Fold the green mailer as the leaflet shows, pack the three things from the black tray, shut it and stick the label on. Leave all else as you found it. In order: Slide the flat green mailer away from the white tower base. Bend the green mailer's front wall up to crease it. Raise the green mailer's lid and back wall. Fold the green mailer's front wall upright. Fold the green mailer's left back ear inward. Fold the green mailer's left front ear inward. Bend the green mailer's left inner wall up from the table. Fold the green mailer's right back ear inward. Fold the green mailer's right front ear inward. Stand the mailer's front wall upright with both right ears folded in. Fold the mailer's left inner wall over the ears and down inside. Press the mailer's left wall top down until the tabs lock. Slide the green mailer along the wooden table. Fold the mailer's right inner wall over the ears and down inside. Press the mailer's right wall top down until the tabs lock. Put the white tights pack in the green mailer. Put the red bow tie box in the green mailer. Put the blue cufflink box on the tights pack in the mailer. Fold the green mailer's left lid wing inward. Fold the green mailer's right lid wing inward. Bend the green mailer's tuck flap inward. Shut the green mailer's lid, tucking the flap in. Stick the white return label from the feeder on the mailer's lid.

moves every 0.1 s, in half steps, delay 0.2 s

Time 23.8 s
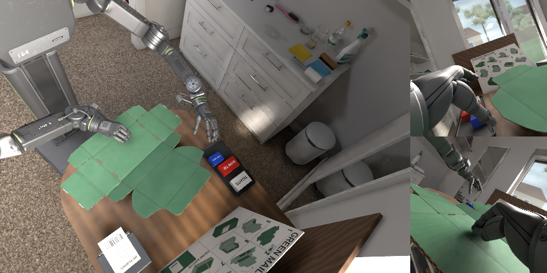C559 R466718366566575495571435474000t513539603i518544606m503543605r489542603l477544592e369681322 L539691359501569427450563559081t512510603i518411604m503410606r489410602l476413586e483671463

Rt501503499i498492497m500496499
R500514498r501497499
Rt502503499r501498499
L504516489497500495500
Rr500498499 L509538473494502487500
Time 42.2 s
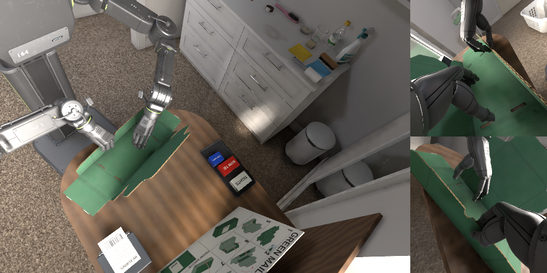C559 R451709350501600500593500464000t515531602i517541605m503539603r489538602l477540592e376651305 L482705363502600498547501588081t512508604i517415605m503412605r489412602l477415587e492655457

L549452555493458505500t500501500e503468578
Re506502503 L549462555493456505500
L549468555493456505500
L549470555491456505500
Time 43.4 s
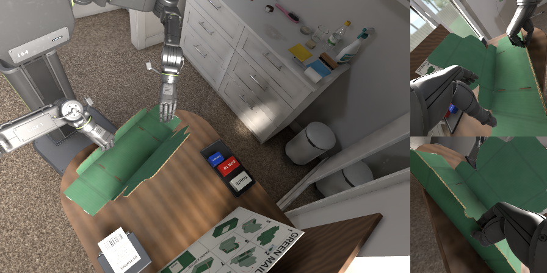C559 R451709350501600500594500465000t514531602i517541605m503539603r489538602l477540592e376650305 L499688381500599489498511599081t512511603i518411604m503410605r489410602l477412586e490645482

hold
L500500498
L500502498
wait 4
Lt505497501i500498499
Lt527481502i501492497m500493499r500498499
Lt547456492i503479488m501482496r499490496l498497498
Lt545433475i504471480m501473490r497478488l495494496
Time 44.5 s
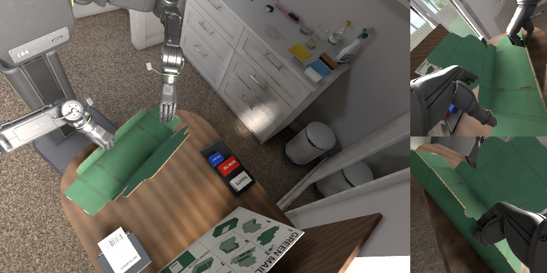C559 R451709350501600500594500465000t514531602i517541605m503539603r489538602l477540592e376650305 L499688381500599489498511599081t516509604i518410604m503410605r489410602l477412586e490645482

Lt515425461i504477481m501475487r496474484l492489491
Lt488441466m500480485r497483488l492488488
Lm500489491r499492493l495492492
Lt488489495i501500500m500496497
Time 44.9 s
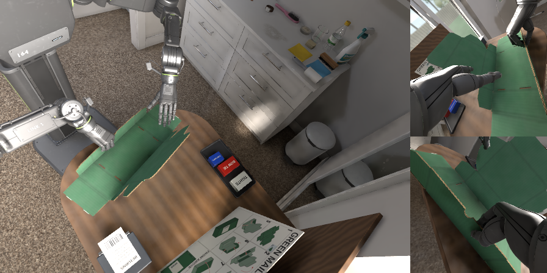C559 R451709350501600500594500465000t514531602i517541605m503539603r489538602l477540592e376650305 L499688381500599489498511599040t565435575i522383586m504380594r486385589l471405580e490645482

Lt496502505i501502502m500517512r500507505l499500500
Lt494509511i502513510m500566516r502545517l501519511
Lt488514513i502520513m501589484r505580496l509554507
Lt479515510i502515509m501569453r506574462l514566479
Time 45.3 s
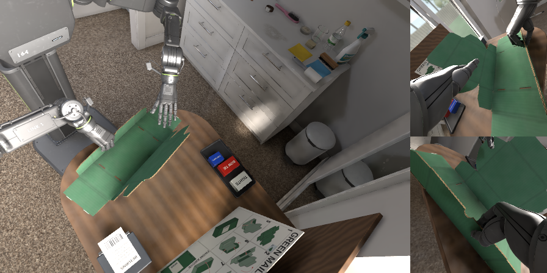C559 R451709350501600500594500465000t514531602i517541605m503539603r489538602l477540592e376650305 L499688381500599489498511599019t549416567i523385588m504384597r486386590l467401577e490645482

Lt484511506i501509504m501530455r504542451l510545461
Lt491507502l507515464
Lt497502500i500501500m500500494r500500490
Lt500502501i500501500m500499495r500499495
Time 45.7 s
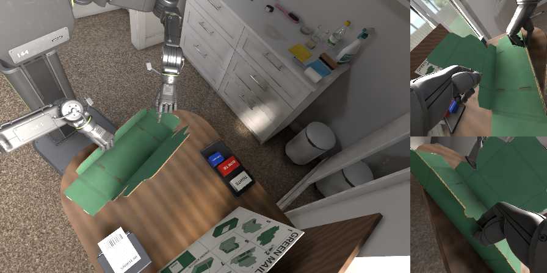C559 R451709350501600500594500465000t514531602i517541605m503539603r489538602l477540592e376650305 L499688381500599489498511599000t528432579i524407603m505467560r492469558l480469556e490645482

R498516502 Li500499499r500499496l500500498 B500499501
R497516504500502500500 L500500498500502500500t500501500i500501500 B501497503
R495516505500504500500 L498500498500504500500i500497498 B502494507
R493516507500506500500 L499500496500506500500 B504491511
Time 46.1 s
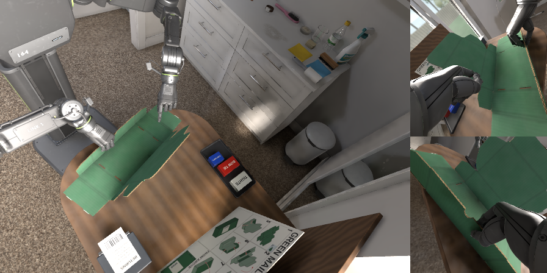C559 R451709350501600500594500465000t514531602i517541605m503539603r489538602l477540592e376650305 L499688381500599489498511599000t528434580i524411604m505466554r492469550l482469546e490645482

R490516508500506502500 L497500495500506500500i500496498 B505489514
R488516510500508502500 L499500496500506500500i501496498 B505488515
R488516512500508502500 L498500498500508500500 B505487516
R487516514500508502500 L496498499500508500500 B505487516
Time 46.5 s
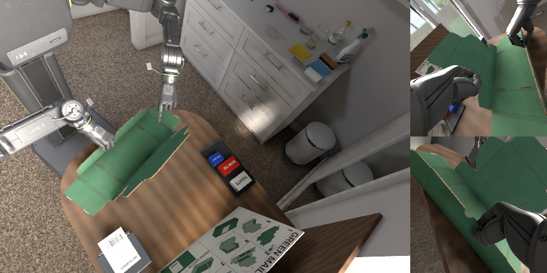C559 R452709350501600500594499465000t514531602i517541605m503539603r489538602l477540592e380651301 L499688381500599489497511599000t527434580i523412605m505466554r492469549l482469546e487645481

R488516512500508500500 L496498499500508500500 B505488514
R488516510 L498500498500506500500i500496498 B504490512
R490516508500506500500 B502493509
R493516507500504502500 L500500500500504500500 B501496505
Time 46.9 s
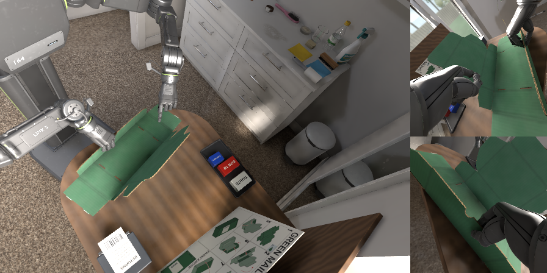C559 R452709349501600500594499465000t514531602i517541605m503539603r489538602l477540592e385652297 L499688381501599489497511599000t527434580i524411604m505466554r492469549l482469546e483645480

hold
hold
hold
hold
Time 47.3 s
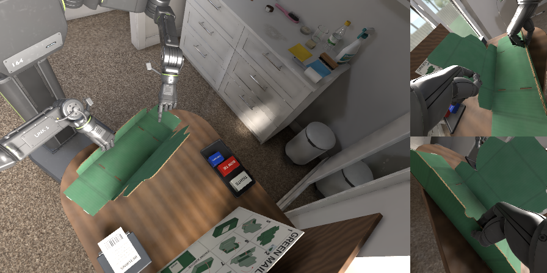C559 R451709350501600500594499465000t514531602i517541605m503539603r489538602l477540592e386653297 L499688381500599489498511599000t527434579i524411604m505466554r492469549l482469546e482645480

R500506500500500500500
R500512500e504496501
R500514500e506494501
hold
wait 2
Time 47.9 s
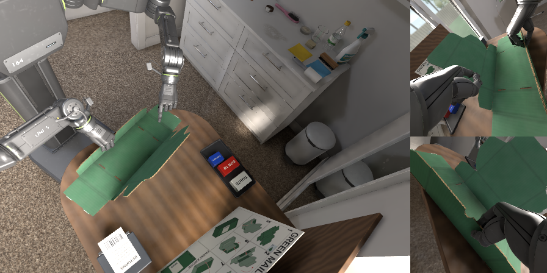C559 R452709350501600500593499465000t514531602i517541605m503539603r489538602l477540592e386652296 L499688381500599489498511599000t527434579i524411604m505466554r492469549l482469546e482645480

hold
L542520505
Re506496501 L581540510
L613558514
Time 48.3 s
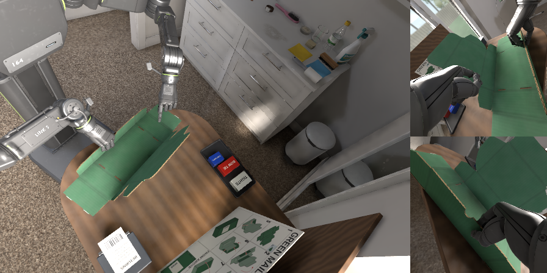C559 R452709350501600500593499464000t514531602i517541605m503539603r489538602l477540592e386651296 L499688381500599489498511599000t527434579i524411604m505466554r492469549l482469546e482646480

L618566513
L594578508
L561590501
L523596496
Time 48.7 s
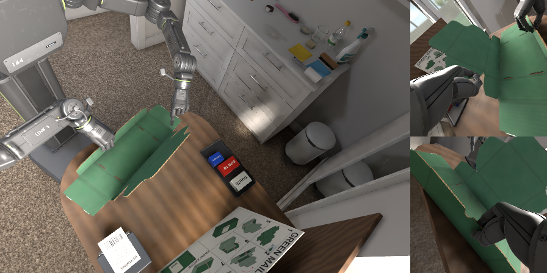C559 R452709350501600500593499464000t514531602i517541605m503539603r489538602l477540592e387650296 L516697383500599489498511599000t527434579i524411604m505466554r492469549l482469546e483650474

L495594493
L476576500
L466554510
L453522522i501497498
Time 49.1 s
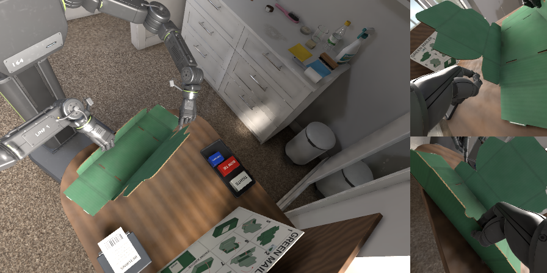C559 R452709350501600500593499464000t514531602i517541605m503539603r489538602l477540592e387650296 L520711382500599489498511599000t527434579i524411604m505466554r492469549l482469546e482657470

L444498529502498500500i501497498
L435482525500494500500i501496497e488474557
L428478516502486500500i501496497
L424478503500472500500i501496496
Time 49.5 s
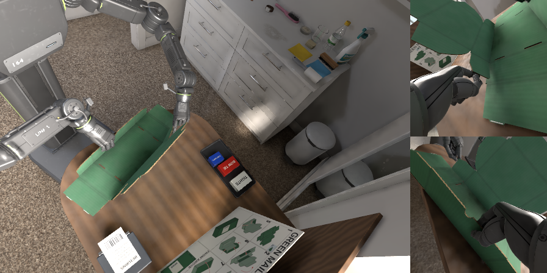C559 R452709350501600500593499464000t514531602i517541605m503539603r489538602l477540592e387650296 L513715385501599489498511599000t527434579i523411604m505466554r492469549l482469546e480656477

L421482490500462502500i501496496
L423484476500454502500i501497496
L425486466498450502500i501497496
L435486456498446500500i501499498
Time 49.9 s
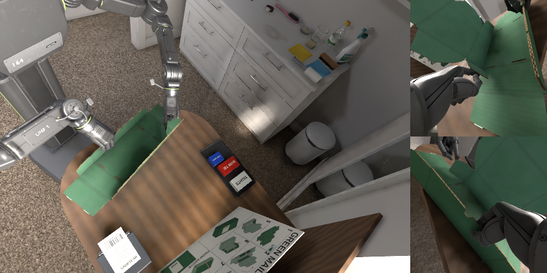C559 R452709350501600500593499464000t514531602i517541605m503539603r489538602l477540592e387650296 L501712386502600490483510598000t527434579i524408601m505466554r492469549l482469546e478654483

L442490447498446500500i501499498
L452494439498446500500i501499499
L461498432498448500500i501499500
L470504428498448500500
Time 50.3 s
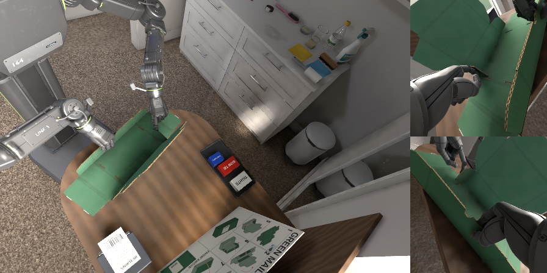C559 R452709350501600500593499464000t514531602i517541605m503539603r489538602l477540592e387650296 L492711381504600492459509591000t527434579i524407599m505466554r492469549l482469546e477659480

L481512426498448500500i501499501
L493520426500454500500
L504526430500460500500i501500501
L507522448500474500500i501500501
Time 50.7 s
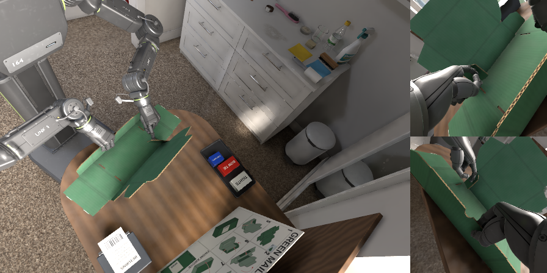C559 R452709350501600500593499464000t514531602i517541605m503539603r489538602l477540592e387650296 L486712368507599492433510573000t527434579i524407599m505466554r492469549l482469546e475673463

hold
L502506490500494498500i500500501
L500500502500500498500i500501501
L495494517500506500500
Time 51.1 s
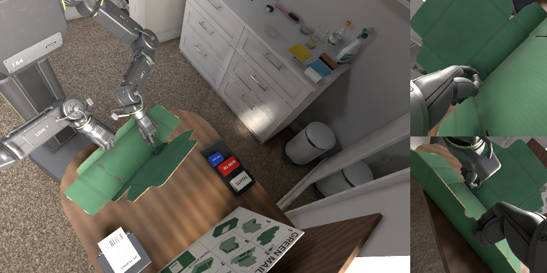C559 R452709350501600500593499465000t514531602i517541605m503539603r489538602l477540592e387650296 L487715361508599493423510563000t527434579i525407601m505466554r492469549l482469546e473676454

L490486533500514500500i499501501e511478541
L494480548500524500500
L499478555500532500500
L506480560500530500500
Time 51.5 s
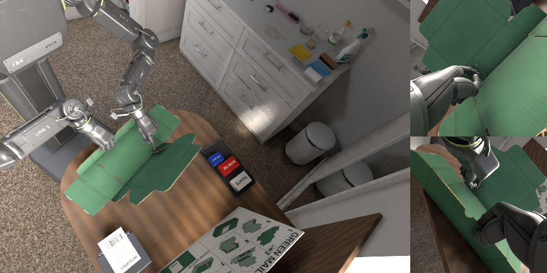C559 R452709350501600500593499465000t514531602i517541605m503539603r489538602l477540592e387650296 L486713363508599493425511566000t527434579i525408602m505466554r492469549l482469546e474674459

L510484561500524500500i500499500
L516488560500516500500
L521488556
L524474549
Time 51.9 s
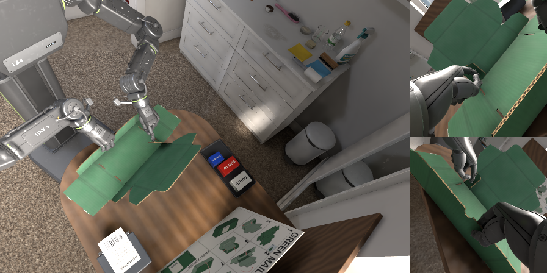C559 R452709350501600500593499465000t514531602i517541605m503539603r489538602l477540592e387650296 L487710373507599491436511576000t527434579i524408602m505466554r492469549l482469546e476668471

L525454543
L518422534502502500500
L507402532502506500500
L490414547502518500500
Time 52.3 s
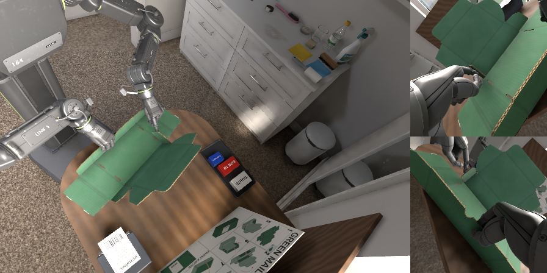C559 R452709350501600500593499465000t514531602i517541605m503539603r489538602l477540592e387650296 L491706380507599491438511578000t527434579i524407602m505466554r492469549l482469546e476661479

L474442568500532500500
L463476585500542500500
L457500594500548500500
L455514596500550502500
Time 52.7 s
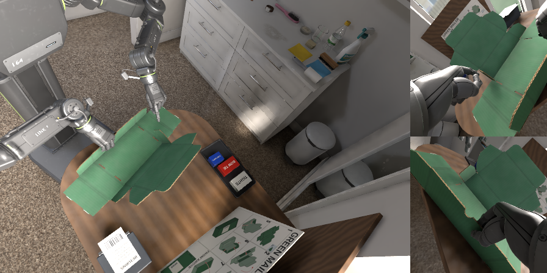C559 R452709350501600500593499465000t514531602i517541605m503539603r489538602l477540592e387650296 L489693388506599491447511584000t527434579i524407602m505466554r492469549l482469546e475651490

L455520596502550502500
L455520596502550502500
L458518590500546500500
L470512566500534500500
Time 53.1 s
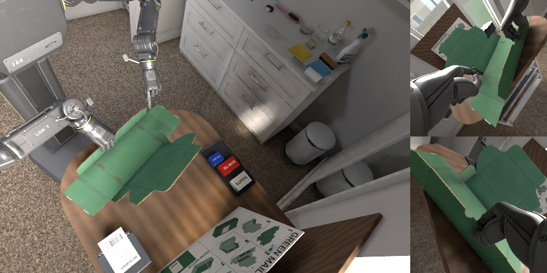C559 R452709350501600500593499465000t514531602i517541605m503539603r489538602l477540592e387650296 L482695404503599490472510595000t527434579i524407602m505466554r492469549l482469546e467638505

L483508538
L493504515
hold
hold
